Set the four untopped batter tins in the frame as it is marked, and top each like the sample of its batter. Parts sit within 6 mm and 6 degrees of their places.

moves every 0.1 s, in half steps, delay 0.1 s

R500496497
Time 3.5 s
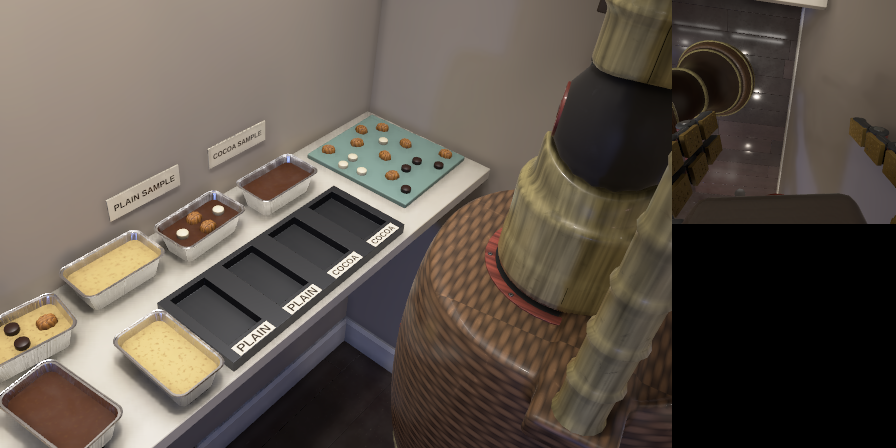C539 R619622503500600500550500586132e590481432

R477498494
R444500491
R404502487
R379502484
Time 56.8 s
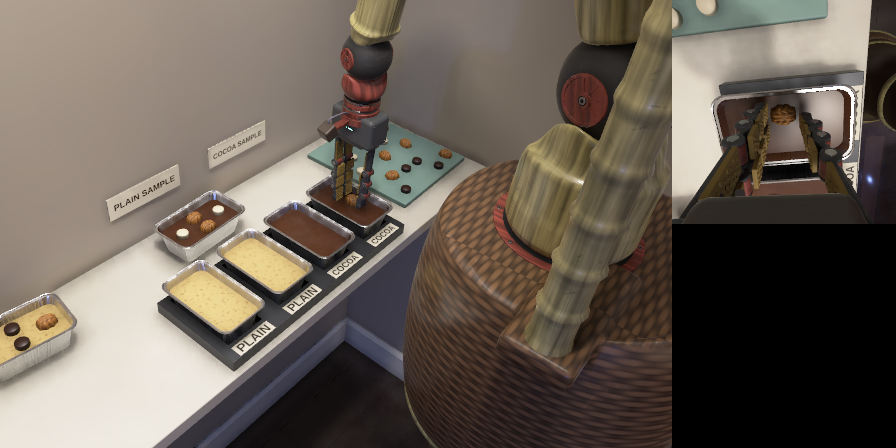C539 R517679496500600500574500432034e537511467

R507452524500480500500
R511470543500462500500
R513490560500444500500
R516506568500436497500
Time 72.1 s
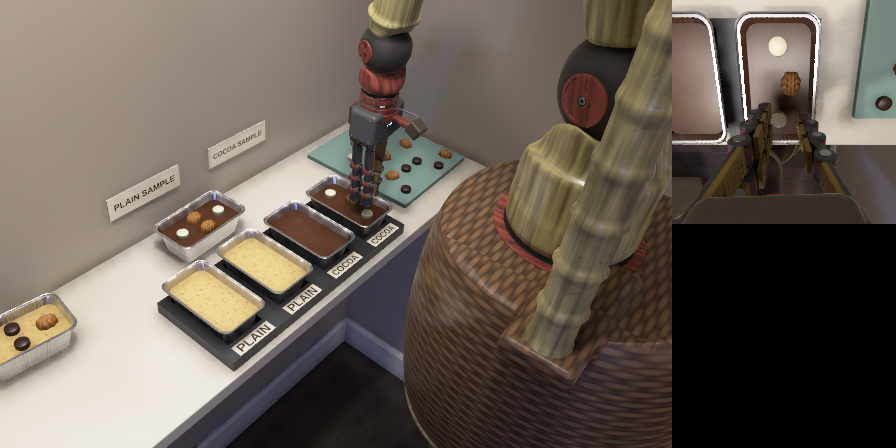C539 R524672491500600500559500581027e542504463

R530508614500440500500
R531514615501438499500
R530516614501438499500
R531520609501440499500
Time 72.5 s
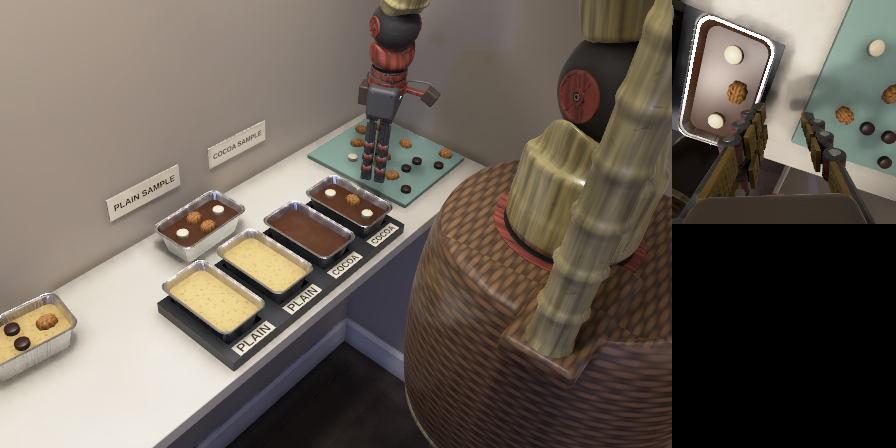C539 R529673513500600499522501598041e548508473

R530522608503440500500
R528524604503442500500
R524522591503448500500
R519518574504458499500
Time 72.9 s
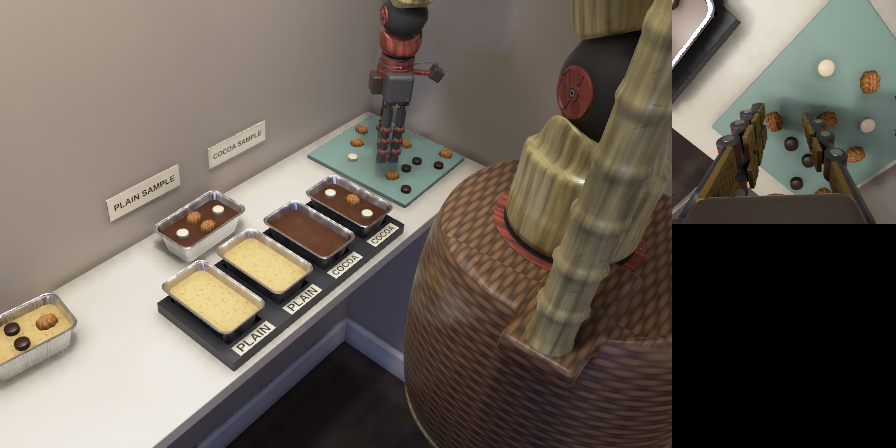C539 R535678536500600499479501598041e553518485

R513512554504470499500
R509504535503478500500
R504500516
hold
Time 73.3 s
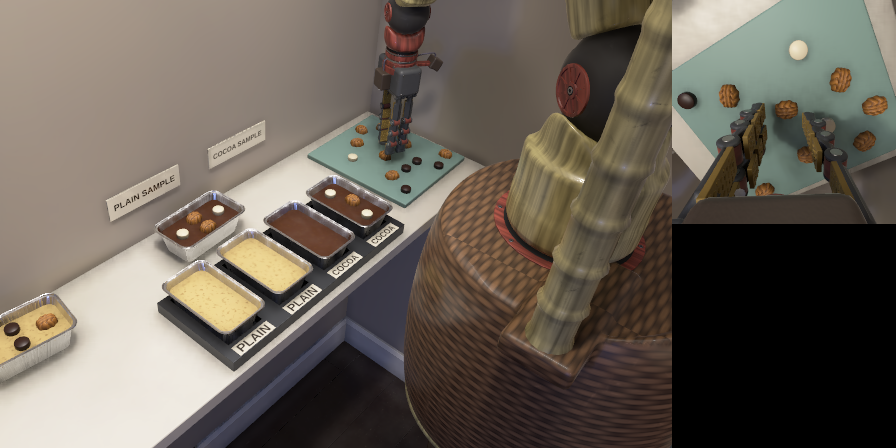C539 R538682549500600499456500590041e555525491

R500498497501500499500
hold
hold
R500504497500496500500
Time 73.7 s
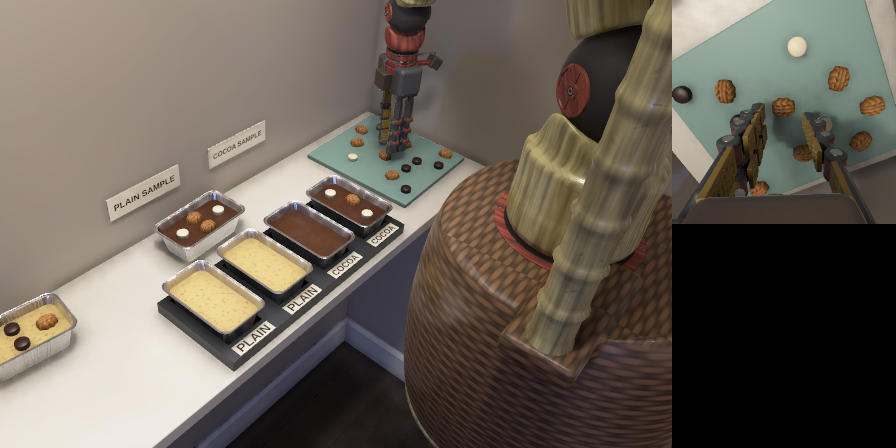C539 R539682549500600500455500589041e555526492

R499514496500494500500
R499522496
R500526497
R501520496
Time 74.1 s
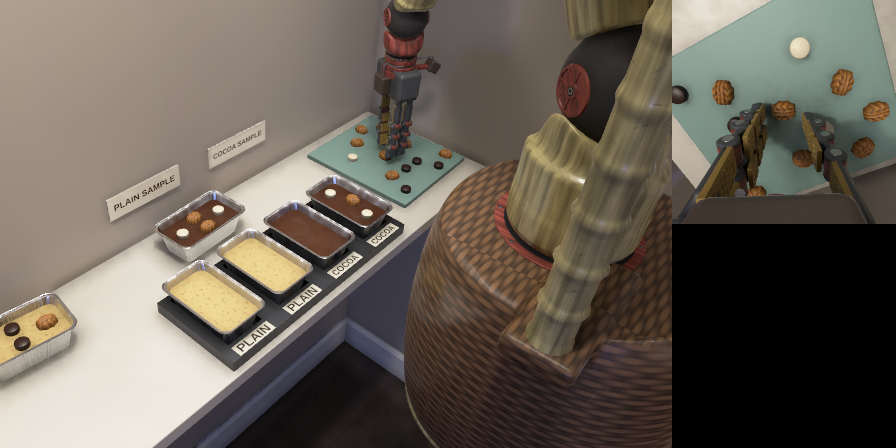C539 R538685549500600500452500588041e554528493

R500510497
R500500497
R501498496
R501496496500498500485
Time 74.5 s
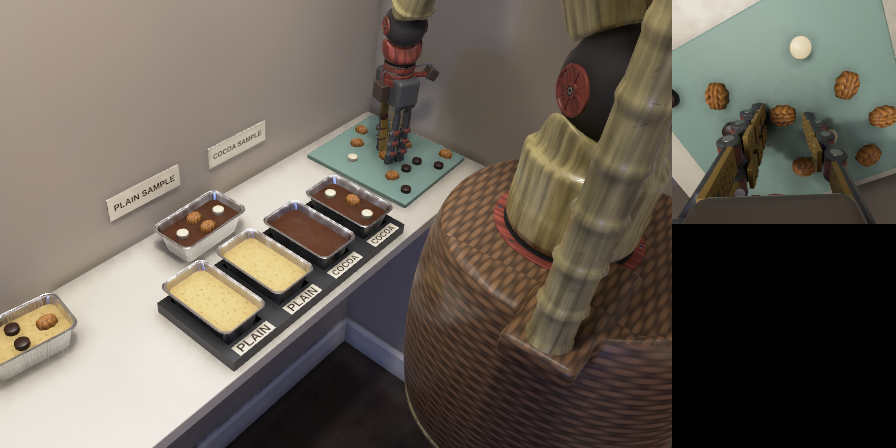C539 R538689549500600500452500588041e554531494

hold
hold
hold
hold
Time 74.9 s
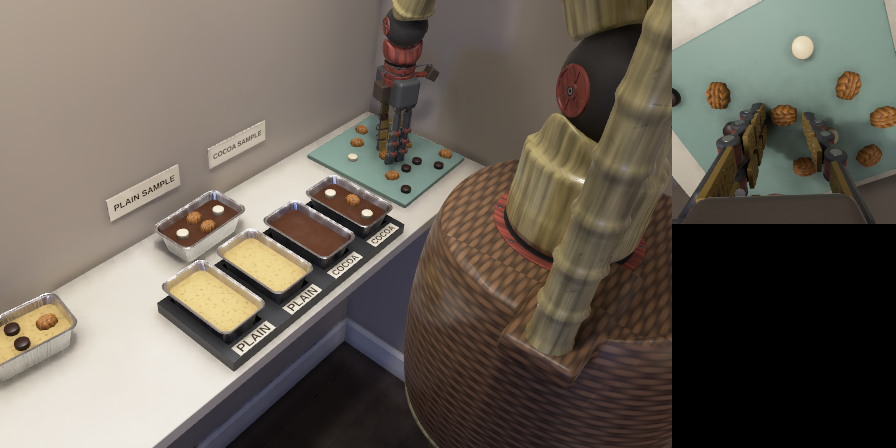C539 R539689549500600500452500588041e554531494

hold
hold
hold
hold
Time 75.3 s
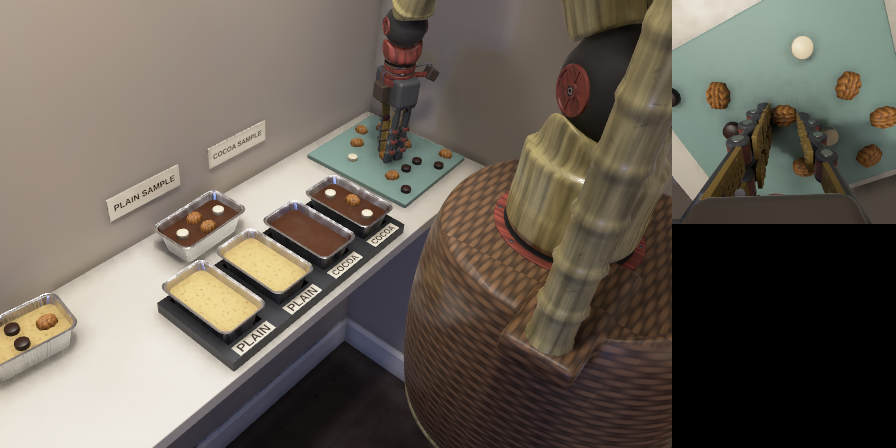C539 R538689549500600500452500588028e554531494

hold
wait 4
R500480497
R499462493
R493436482501498501500
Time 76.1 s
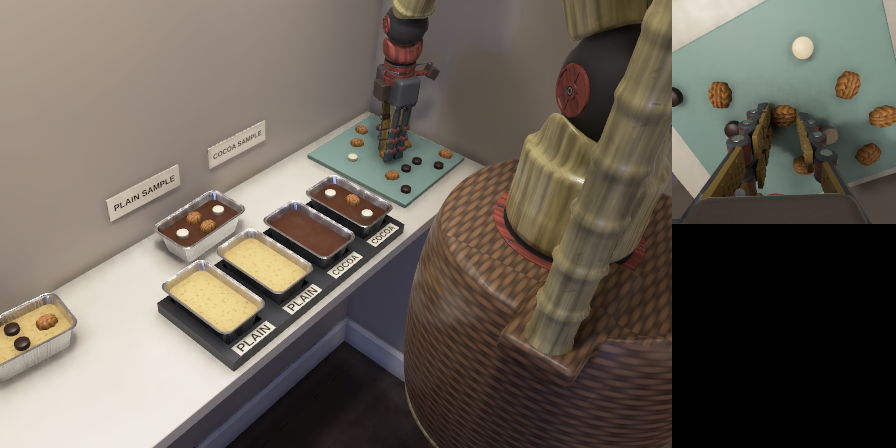C539 R538687549500600500452500588028e554530494

R485424459501494501500
R468438425500486500500
R455466391499478499500
R446486373499476499500
